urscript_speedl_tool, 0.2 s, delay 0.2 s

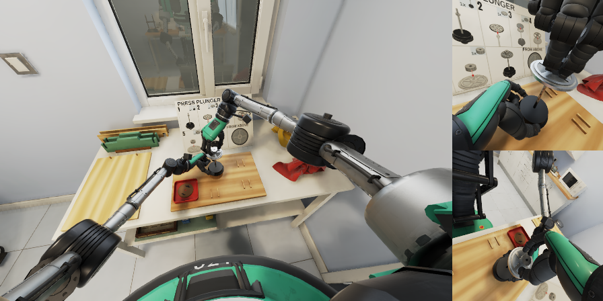R -47 476 438, 0 100 0, -77 0 -63, 32, tips 15 23 124, 24 71 126, 7 70 125, -10 41 66, -21 39 60. L -60 609 442, 76 65 -8, -11 0 -99, 41, tips 16 -8 124, 16 -83 125, 6 -45 63, -10 -43 56, -22 -41 51. Base. Head -9 47. Camera 1435, 0 74 67, 100 0 0

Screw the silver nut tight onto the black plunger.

speedl(in_tool([0.000, 0.002, 0.003, -0.02, -0.01, -0.01]), a=5) # right
rq_move(170) # right
set_thumb([0.000, 0.000, 0.000]) # right
set_index([0.000, 0.000, 0.000]) # right
set_middle([0.000, 0.000, 0.000]) # right
set_ring([0.000, 0.000, 0.000]) # right
set_little([0.000, 0.000, 0.000]) # right
speedl(in_tool([0.000, 0.000, 0.000, 0.00, 0.00, 0.00]), a=5) # left
rq_move(188) # left
set_thumb([0.000, 0.000, 0.000]) # left
set_index([0.000, 0.000, 0.000]) # left
set_middle([0.000, 0.000, 0.000]) # left
set_ring([0.000, 0.000, 0.000]) # left
set_little([0.000, 0.000, 0.000]) # left
set_base([0.000, 0.000, 0.00])
set_head([0.00, 0.00])
